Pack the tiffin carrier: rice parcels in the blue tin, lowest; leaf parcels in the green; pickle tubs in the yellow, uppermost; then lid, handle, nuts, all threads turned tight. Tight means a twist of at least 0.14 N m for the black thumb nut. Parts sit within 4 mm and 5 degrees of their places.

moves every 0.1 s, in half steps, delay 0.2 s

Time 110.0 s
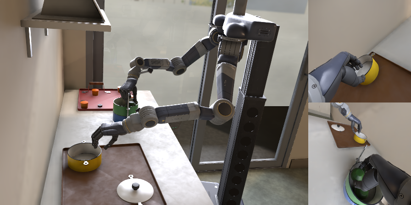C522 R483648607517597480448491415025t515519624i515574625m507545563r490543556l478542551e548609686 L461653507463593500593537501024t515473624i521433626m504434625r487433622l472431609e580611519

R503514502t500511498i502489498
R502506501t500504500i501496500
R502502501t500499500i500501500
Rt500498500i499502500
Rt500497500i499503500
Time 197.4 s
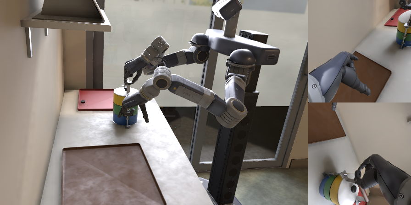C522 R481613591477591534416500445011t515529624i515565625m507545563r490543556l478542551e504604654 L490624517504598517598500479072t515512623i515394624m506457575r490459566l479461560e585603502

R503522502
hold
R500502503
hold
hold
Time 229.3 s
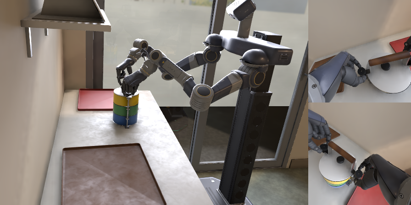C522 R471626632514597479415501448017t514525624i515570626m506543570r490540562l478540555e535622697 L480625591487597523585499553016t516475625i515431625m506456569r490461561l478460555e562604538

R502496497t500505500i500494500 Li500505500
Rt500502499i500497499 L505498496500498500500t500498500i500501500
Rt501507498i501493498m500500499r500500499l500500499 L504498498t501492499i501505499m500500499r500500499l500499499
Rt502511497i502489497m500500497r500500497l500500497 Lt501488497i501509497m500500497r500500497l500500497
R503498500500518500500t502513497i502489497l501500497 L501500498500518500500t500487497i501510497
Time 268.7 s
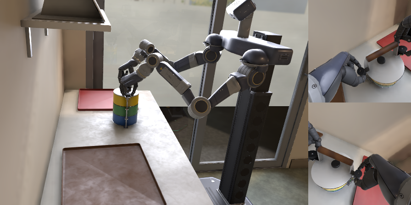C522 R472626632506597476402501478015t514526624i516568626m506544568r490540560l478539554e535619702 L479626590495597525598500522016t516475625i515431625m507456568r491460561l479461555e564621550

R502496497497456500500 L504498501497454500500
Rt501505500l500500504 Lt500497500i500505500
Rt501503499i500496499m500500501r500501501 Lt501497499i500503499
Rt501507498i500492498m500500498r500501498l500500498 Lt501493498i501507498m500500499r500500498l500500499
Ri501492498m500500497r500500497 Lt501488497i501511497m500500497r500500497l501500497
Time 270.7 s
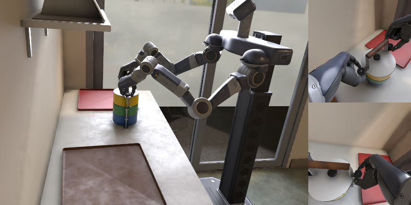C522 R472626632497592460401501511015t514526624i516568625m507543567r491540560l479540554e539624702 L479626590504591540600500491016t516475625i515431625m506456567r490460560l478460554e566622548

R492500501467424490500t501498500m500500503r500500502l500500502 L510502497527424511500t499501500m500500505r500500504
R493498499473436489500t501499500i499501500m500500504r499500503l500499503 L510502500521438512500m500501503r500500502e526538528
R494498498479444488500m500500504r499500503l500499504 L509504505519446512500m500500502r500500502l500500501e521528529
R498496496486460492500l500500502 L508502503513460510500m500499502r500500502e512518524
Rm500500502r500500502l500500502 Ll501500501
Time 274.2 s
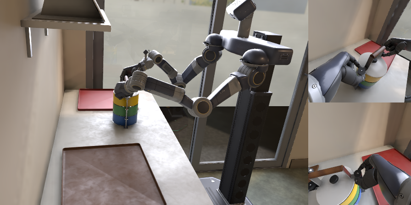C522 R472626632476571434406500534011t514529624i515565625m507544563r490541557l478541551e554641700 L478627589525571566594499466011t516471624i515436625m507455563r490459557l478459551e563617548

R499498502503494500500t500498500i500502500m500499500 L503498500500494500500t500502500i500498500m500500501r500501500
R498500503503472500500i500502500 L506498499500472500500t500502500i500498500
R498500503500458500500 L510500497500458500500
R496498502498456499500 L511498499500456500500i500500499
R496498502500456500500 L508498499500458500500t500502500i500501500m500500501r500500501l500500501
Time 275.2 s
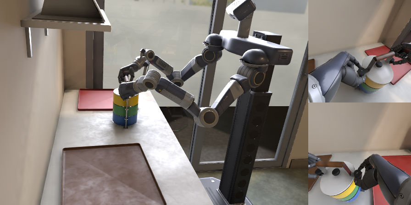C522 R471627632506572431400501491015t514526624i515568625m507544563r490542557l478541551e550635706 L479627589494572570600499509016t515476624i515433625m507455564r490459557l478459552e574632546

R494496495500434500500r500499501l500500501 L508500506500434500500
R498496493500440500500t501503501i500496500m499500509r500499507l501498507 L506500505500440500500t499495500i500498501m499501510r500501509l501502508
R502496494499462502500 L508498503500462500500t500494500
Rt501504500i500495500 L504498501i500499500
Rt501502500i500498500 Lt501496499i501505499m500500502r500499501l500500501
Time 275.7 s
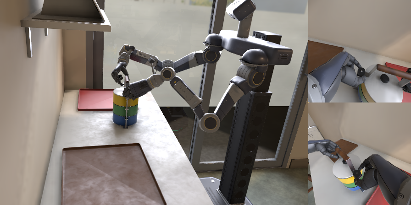C522 R471627632550571450428501430014t514527624i515567625m507543568r491540561l478540555e533617699 L479626590451571551572500570015t515474624i515432625m506456567r490460560l478460554e579641555

R503500500t501508498i501492498m500500499r500500499l500501499 Lt501491497i501511497m500500498r500499498l500500498
Rt502514496i503485495m500500497r500500497l500500497 Lt502485495i502516496m500500497r500500497
R503500500500506500500t502517495i503482494l501500497 L501500498500504500500t502483495i502516496m500500497r500500497l501500497
R506500502500528500500m500500497r500500497l501501497e525530530 L500500497498528499500i502515496m500500497r500500497
R508500503502552501500t502517495m500500497r500500497l501501497 L498500493498552499500t501483495m500500497r500500497l501499497
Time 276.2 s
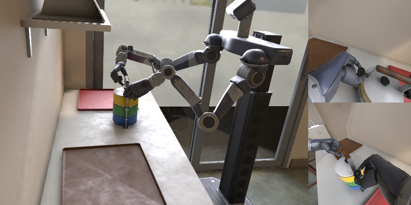C522 R471626632552571452432500426010t514529624i515565625m506544573r490540564l479539558e532615697 L479626590448571548568499574011t515472624i515434625m506456572r490459564l479461558e578640556

R510500503500562500500m500500497 L496500492500562500500t500485495i501513496m500500497r500500497
R510500503500568500500m500500497r499500497l500500498 L495500494502570501500t501483495i502515496m500500497r500500497l500500498
R513502503501578498500 L491500495501580498500m500500497r500499497l500500498
R514500501500586500500m500500497r500501497l500500498 L491500495501586498500m500500497l500500498
R511498499499574502500 L492498497502574501500t500484495m500500497r500499498l500499498
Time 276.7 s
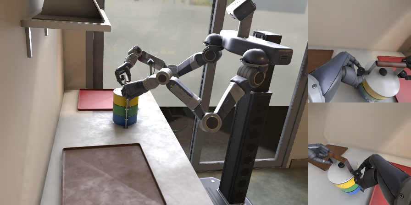C522 R471627633530571436409500458010t515529624i515564625m506544569r491540560l479540554e544629707 L479627590470572563590500543011t516471624i515434625m506456568r490460560l479460555e578637549

R510498497500556500500m500500497r500501498l500501499 L494498501503558502500
R507500498500546500500 L496498502502548501500t500483495m500499498r499499498l500499499
R507500498500544500500 L496498502500544500500
R507498498500544500500m500501499r500501499l500501499e490504474 L496498502500544500500i502513496
R505498496500534500500t501508498i501492498r500501500 L499498502500534500500t500492498i501506498
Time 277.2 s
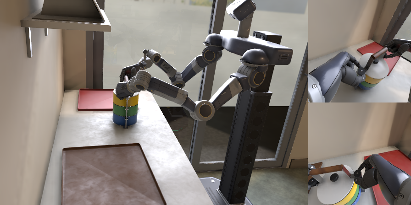C522 R472626633481571432404499527010t514529624i515564625m506544564r490541557l479541552e553639703 L478627589519571568596499474011t516472624i516435625m506456563r490458557l478459552e566620546

Rt500499500i501500500m500500501r500499500l500499500 Lt500501500i500499500m500501501r501500501
R500500500501492498500t500498500i500502500m500499501r500499500l500499501 L503498500500492500500t500502500i500498500
R497500500501472498500t501497500i500503500 L507498498500472500500t500502500i500498500
R496500502500460500500 L510500497499460502500
R498498503500456500500i500501500 L508500499500456500500
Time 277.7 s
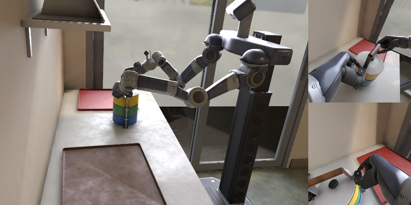C522 R472626632468571437411500545013t514527624i516566625m506544564r490541557l478540552e552640700 L478626590533571563589499454014t516474624i516434625m506456563r490458557l478459551e559610549

R498498503500456500500t500499500m500500501r500500501l501500501 L508498499500456500500e543554483
R496498502500452500500m500499505r500498503l501498503 L510500500500452500500l500501501
R493500499500436500500t501500500i500501500m500500506r500499506l501499505 L512502501500436500500m500500505r500501504l500501504
R491500498500420500500m500500503r500500504 L513500503500422500500t499500500i499499500m500500506r499501504l500501503
R491498498500420500500m500500502r500500503l500500503 L513496503500420500500m500501507l501501505
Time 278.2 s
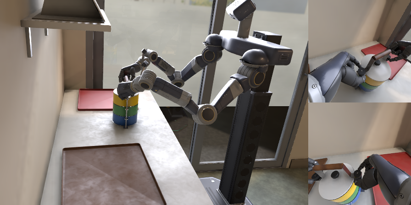C522 R472627633496571430400500506016t514525624i515568625m506543566r490540558l479540553e551636707 L479627589504571570600499495015t516475624i516432625m506456563r491458557l478459552e571628544

R492496497499428502500m500500502r500500502 L511496506500428500500m500500503r500500502l501501504
R495496494499432502500r500500502l500500502 L509498507500434500500m500500502r500500502l501501504
R498498493500438500500t500503500i500497500m500500504r500500503l500500502 L508500506500438500500t500497500i500502500m500499504r500501505
R501496496500460500500t500505500i500495500 L506498502500460500500t500495500i500503500
L503498500500484500500t500495500i500504500
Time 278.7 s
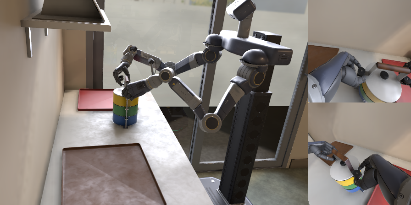C522 R471627633543571444420500440016t515525624i515569625m506543571r490540564l479539558e536620703 L479626590458571556580499560016t515475624i515431625m506457570r490459562l479461558e579639551

Rt500501500i500499500 L503500500t499500500
Rt501506498i501493498m500501499r500501499 Li500504501
Rt502512497i502486496m500500497r500500497l501500497 Lt500496499i500502500
Rt502517495i503482494m500500497 Lt501489497i501508497m500500498r500499498l500499499
Ri502483495m500500497r500500497 Lt502482495i502514495m500500497r500500497l500500497
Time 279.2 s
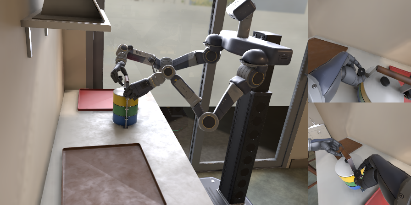C522 R471626632552571452432500426013t515527624i515567626m507543574r490540566l478539559e531614698 L479626590448571548567500574013t515473625i515434626m506456574r490460566l479461559e578640555

R504498498500504500500m500500497r500500497l501500497 L503498500500504500500t501482495i502515495m500500497r500500497
R506500499500524500500m500500497e523526526 L500500497500526500500m500500497r500500497l501500497
R508500503500550500500m500500497r500500497 L496500495500550500500m500500497r500500497
R512500504500562500500t502517495m500500497r499500497l500500498 L496500495500562500500m500500497r500500497l501499498
R510502503500568500500 L494500495500568500500m500500497r500500497l500500498
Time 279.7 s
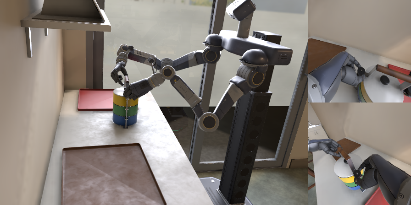C522 R471626632548571448427500432011t515528624i515564625m507543569r491540561l479539555e534617701 L479627590453571552573499568010t515470624i515435625m506456571r490460563l479461556e579640553

R512502501500576500500m500500497r500501498l500501498 L491500495500576500500
R513502500500582500500 L491500495500584500500m500500497r500499497l500500498
R512500497500574500500 L491500498502576501500
R508500496500558500500m500501498r499501499l500501499e515522487 L494498501502558501500m500500497l500499498
R508500496500548500500e503514482 L496498502502548501500
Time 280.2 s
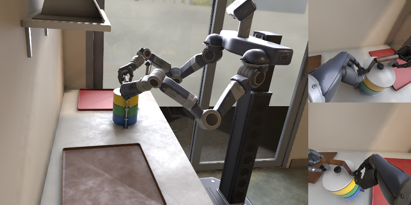C522 R472626633505571430400500494010t514529624i515565625m507544564r491540557l479540552e550633709 L479627589496572570600499507010t516471624i515435625m507456566r490460559l479461553e574630544

R507500498502544501500 L496498502500546500500m500499498r499499499l500499499
R505500496502544501500t506516496r500502499l500501499 L496498502500544500500
R504500495500538500500t503509498i501491497r500501500 L499498502500536500500t499490497i501508498r500499500
R501500498501522498500t500501500i500499500r500499500l500499500 L502496501500520500500t500499500i500501500m500501501r501501500
R500500500503498500500t500499500i500502500l500499501 L504498501499498502500t500501500i500499500
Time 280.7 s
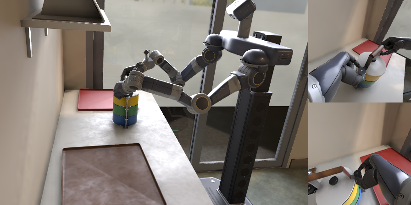C522 R472626633471570435408499540010t512529624i515565625m507545562r490542556l478541551e552639704 L478627589529571564591499459010t517471625i515436625m507455563r490459557l478459551e561613547

R499500502503476500500t500498500i500503500 L507498498499474502500t500502500i500497500r500501500
R498502503501462498500t500497500i500503500e504488531 L510500497500460500500t500502500i500497500
R495500504500456500500t500498500 L508500499500458500500e545560474
R496498502500456500500 L508500499500458500500t499503500m500500503r500500502l500501501
R496498502500454500500i500501500m500500501r500500501 L508500499500454500500m500500506r500501504l500501503
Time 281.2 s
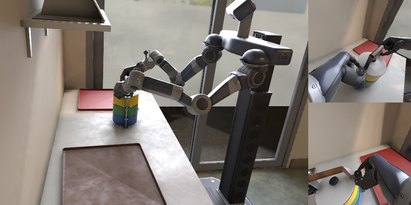C522 R472627632477571434406500533015t512526624i515568625m507545562r490541557l478541552e552638705 L478627589523571566595500467014t517474625i515432625m507456564r491460557l478459551e564617546

R494502501500438500500 L510500500500438500500i500499500m500500506r500500507
R490500500500422500500t501499500m500499505r500500502l501499502 L513500503500422500500m500500506l501501506
R490496500498420499500t502499500m500500506r500500506l501499505 L515498504500420500500m500500505
R494496495497426500500m500500506 L512496504500428500500t499500500m500500502r500500502
R495498494499432502500m499500506r500500503 L508498506500434500500m500500502r500500502l500500502
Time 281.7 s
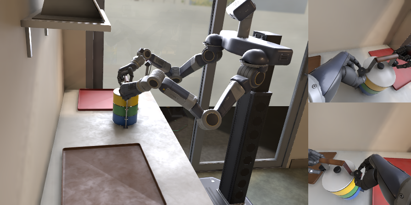C522 R471627633515572432402501479017t512525624i515569625m507544564r490541558l478540552e547630710 L479627589485572568598500522018t516477625i515431625m507457571r491460563l478461555e577633543

R495498494500436500500t501500501m499499504r500500502l500500502 L508500506500436500500
R499496494500456500500m500499503r500500502 L508498503500454500500
R502496497499482502500t501500500m500500502r500500502l500500502 L504498501500480500500
Rr500500502
hold
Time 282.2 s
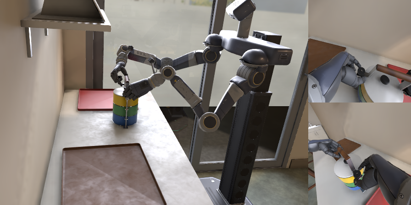C522 R471626632552570451431500428017t514524625i515570625m506543573r490540564l478540558e532614700 L479626590449571549569500572018t515477625i515430625m507457574r491460566l479461559e578639552

Rl501500501
R503500500
hold
L503500500
Lt500499500
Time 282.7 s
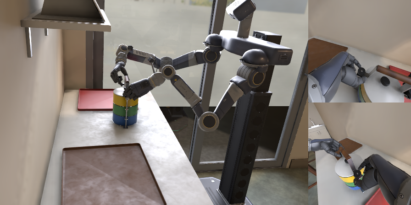C522 R471626632552571452432500427017t515524624i515570625m506543574r490540566l479539559e531613700 L479626590448571548568500574018t515477625i515430625m507457574r491460566l479461559e578639553

hold
R506498499t500501500i500498500 L503498500500502500500t500497500
Rt500504500i500495500 Lt500494500i501508501
Ri500495500 L501498498t500494500i501509501
Rt500504500i500494500 Lt500494500i500505500
Rt500504500i500500499 Lt500493498i500504498
Rt501504499i501494498 Lt501486496i501510496m500500497r500500497l500499498
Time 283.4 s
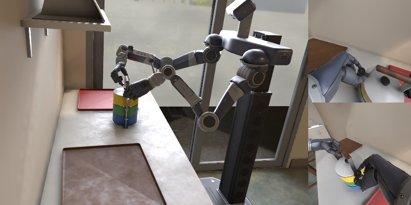C522 R471626632552571452432500427013t515527624i515567626m506543574r490540566l479539560e532614700 L479626590449571548568500573013t515473625i515434626m507457574r491460566l479461559e578639552

Rt501510497i502487496m500500497r500500497l500500498 Lt502481494i503517494l501500497
Rt502516495i503481494 Lm500500497r500500497l501499497
R503498500500502500500m500500497r500500497l500500497 Lm500500497r500500497l501499498
R504500501502522501500i502483495m500500497r500500497 L500498497500520500500m500500497l500500498
R508500503502548501500m500500497r500500497l501501498e546548548 L496500495500548500500m500500497r499500497l500500498e510490465
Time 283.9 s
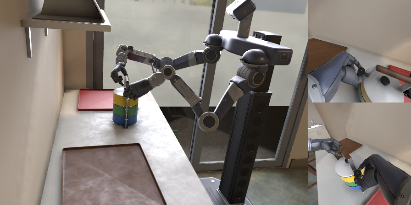C522 R471627632552571452432500427010t515529624i516565625m506543571r490540563l479540558e532614700 L479627590449571548569500573011t515471625i516434625m507457571r491460562l479460556e578639553

R511500506500562500500m500500497r500500497l501501498 L496498495500562500500
R511500506500568500500 L494498495500568500500m500500497r500499497l500499498
R512502504500576500500m500500497r500501497l500500498 L492500497502576501500
R513502503500584500500 L491498498503584500500t498483495i502514496m500500497r500499498l500499498
R513500500500576500500m500500497r500501497l500500498 L493496499502578501500
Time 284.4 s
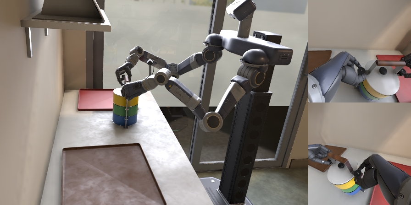C522 R472627632522571434405500469010t514529624i515566625m506544567r490540560l479541554e544625710 L479627589479572566595499531010t518471625i516436625m507456566r490459558l479459553e579635545

R510500497500560500500 L494496501502560501500
R508500496500548500500 L496496502502548501500t497482494m500499498r500499499l500499499
R506500495500544500500t505515496m500501499r499501499l500501499 L498496503500544500500
R506500495500544500500e489506471 L496496502500544500500
R505500496500540500500t504509498i502489497r500501500 L499496502502540501500t497489497i501509498
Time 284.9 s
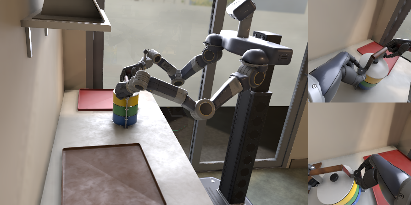C522 R472626633480571432404500528010t512530623i515565625m506544564r490541557l479541552e552635709 L478627589520571568596499472010t519471625i515436625m507456563r490458557l478458551e567620543

R504500498501524498500t501502500i500498500m500499500r501500500l500499500 L503496502502524501500t499497499i500502499m500500501
R503500500501504498500t501499500i500501500m500499501r501499500 L504496501499504502500t500501500i500499500
R499500502503482500500t501498500i500502500r500499500 L507498498497480500500t500502500i500498500
R497502500503464500500t501497500i500503500l501500501 L509500495498464499500t501503500i501497500
R496500502500458500500 L509500495500458500500
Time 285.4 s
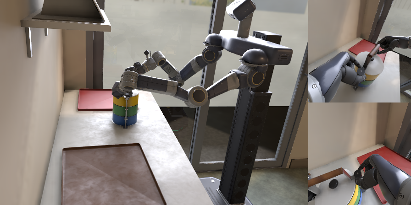C522 R473626632468571437411500546012t512528624i515567626m507544564r491542556l478541551e551637704 L478626590532571563589500454013t518473625i515434625m507455563r490458556l478458551e558607549

R496500502500458500500i500502500r500500501e501482531 L510500497500458500500e544554476
R496500502500456500500t502499500m500500505r500499504l500500503 L508500499500458500500t500503500m500501501r500501502l500501501
R496500502500444500500m500500506l500499503 L510500500500446500500t498502499i499500500m500501505l500502503
R493500499500430500500t502499501m500500506r500498503 L512500501500428500500t498501500m500501506l500501503
R492496501500426500500m500500505r500500502l500500502 L513498503500424500500t498500500m499500506r500501505l500500503
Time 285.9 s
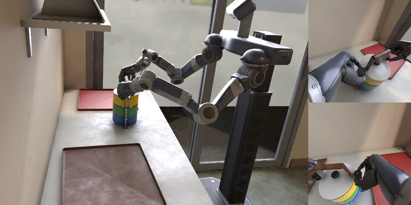C522 R472627632496571430400500506016t513525624i515569626m507543567r491541559l479540554e551633711 L478627589505571570600499494018t519477625i516431625m507456564r490459557l478459552e570624541

R496494499497448500500m500500502r500500502l500500502 L510496503502450501500l500500503
Rm500500502r500500502 Lm500500502r500500504l500500502
Rm500500502r500500502l500500502
Rr500500502 L503498500500500500500l501501501
Rr500500502l500500502 L503498500t499499500m500500502r500500502l501501502
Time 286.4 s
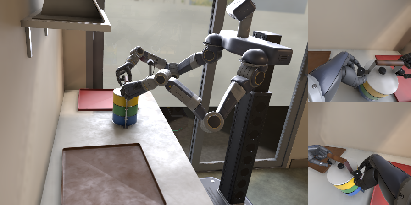C522 R471626633526571434407500464017t514524625i515570626m507543573r491540563l478540557e544625711 L479626590474571566593500536018t516477625i515431625m506457571r490460563l478459556e579634543

Rt501499500r499500502l501499502 Ll501501502
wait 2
L501500498
R504498498500502500500t500505500i500495500 L500500497500502500500t499495500i500502501m500499501r500500501l500500501
Rt500513500i501488500 L500498497t500487500i501510501
Rt500506499i500493499l500500499 Li501511501
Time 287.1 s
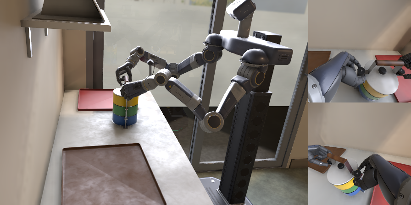C522 R471626633525571434407500464018t515523625i515570626m507543574r490540566l479539560e544625711 L479627589474571566593500536017t516476625i515431625m507457573r490459565l479461558e579634543

Rt501513496i502486495m500500498r500501498l500500498 Lt501495498i501504498
Rt502522492i503478491m500500497r500500497l501500497 Lt501486494i502512494m500500498r500500497l500500498
Rt503523492i504476491m500500497 Lt502478491i503520491m500500497
R504498501502506501500t503524491m500500497r500500497l501501497 L501498498500506500500t502476491i503521492m500500497l501500497
R506500502503536500500m500500497r500500497 L497498498500536500500t502476492i504521493m500500497r500500497
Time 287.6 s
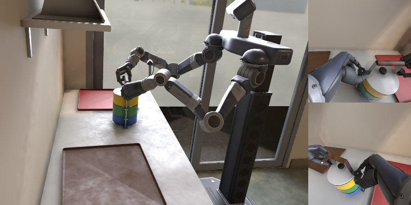C522 R472627632525570434406500465010t515529624i515564625m507543572r490540564l479539558e544625711 L479627589475571566593500536011t515472625i515434625m507456573r490459565l479461559e579634543

R512500501501568498500t502523492i502476491m500500497l500500498 L492498497500568500500m500500497l501499498
R512498501499568502500m500500497r500501497l500500498 L494496498500568500500t500476492m500500497r499500497l500500498
R504498501499538502500 L496494495502538501500m500500497r499500497l500500498
R500500503500514500500t506522493m500500497r500501497l500501498
R500500503 Lm500500497r500499497l500499498
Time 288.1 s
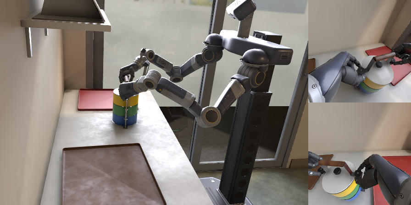C522 R472626632499571429400500502009t513530624i515565626m507543568r490540560l479540554e551631713 L478627590502571570600499498010t518471624i517436625m507456568r490459561l479460555e573626541

hold
Rt504514496i502485495 Lt499486496i500513496m500500499r500500499l500500499
Rt500503499i500497499m500500501r500500501 Lt500498499i500502499m500500501r500501501l500501501
Rt500499500i500501500l500500501 Lt500501500i500499500m500500502
Rt500498500i500502500 Lt500502500i501498500r500500501
Rt500497500i500503500 Lt500503500i501497500
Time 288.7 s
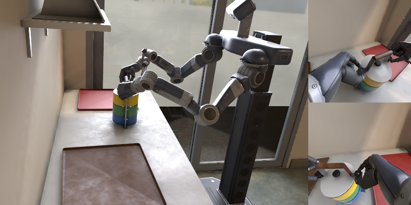C522 R472626632495571429400500507010t512529624i515565626m507543565r490541557l478541552e551632712 L478627589505571570600499493011t517471624i516434625m507456565r490460558l478460553e572625541

Rt500495500i500505500m500500502r500500501l500499501 Lt501503500i501497500
Rt502495500m500500505r500500503l500500502 Lt500504500i500498500m500500501r500500501l501500501
Rt502498501i500502500m499500506r500500504l500500503 Lt499503500i499500500m500500504r500500503l501500502
Rt502500500m499500505l500500503 Li498500500m500501505r500500504
Rt501501500r500500502 Lm499500505r500500504l500500502
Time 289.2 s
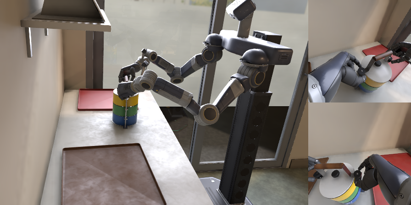C522 R472627633494571430400500508019t513523624i515571626m507543568r490541559l478540554e551632713 L478626589505571570600499493017t517476624i517430625m507456567r490460559l478460554e572625541

Rm500500502r500500502l501500502 Lt499500500i499499500m499500504r500499503
Rm500501502r500500502 Lr500500502l500500502
Rr500500502 Lt499500500r500500502
Rr500500502l500499501 Ll500500502
Ll500500502
R501498498500486500500t501501500i500496499l500499501 L504500501500488500500t500498500i500501500
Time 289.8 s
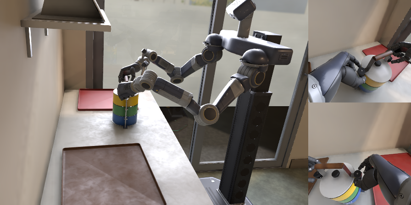C522 R472627632495571430400500508020t514523624i515572626m506544574r490541565l479540558e551632712 L478627589505571570600499493019t515477624i515429625m506457574r490460565l479460558e572625541

R497500498500454500500t501505499i501491498m500500499r500500499l501500500 L507500501498456499500t500493499i500506499m500500499r500500499l501500500
R493500499500430500500t501500500i500497499m500500501r500500501l501500501 L512500501498430499500t500498500i500501500m500500501r500500501l501500500
R493496499500424500500t500505499i500495499m500500499r500500499l501500500 L512496504499424502500t500493499i500507499m500500499r500500499l500500499
R494496498500428500500t500499501i500504501m500500501r500500501l500500501 L511496506500428503500t500502500i500499500m500500501r500500501l500501501
R494496495499430502500i500503501 L509498507502432501500t500503500
